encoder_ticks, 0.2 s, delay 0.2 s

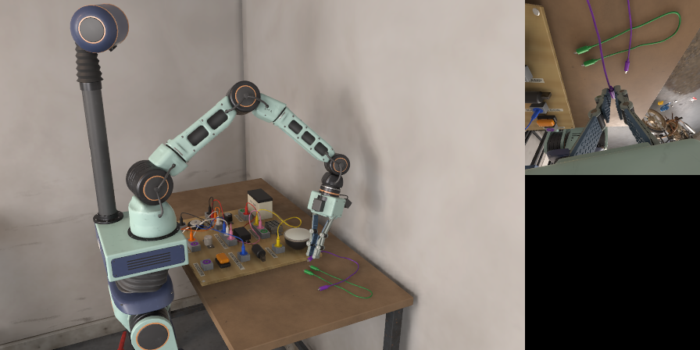R joints -8 51 -25 86 8 65 -38, 492 -128 113, -34 -14 -93, 37 -93 0, 11. Torso joints 452. Base. Camera -200 -1309 873, 38 86 -35, 91 -41 -1
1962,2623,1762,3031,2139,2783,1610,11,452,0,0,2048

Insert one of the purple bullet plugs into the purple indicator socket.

1932,2424,1786,3263,2097,2628,1473,0,451,0,0,2048
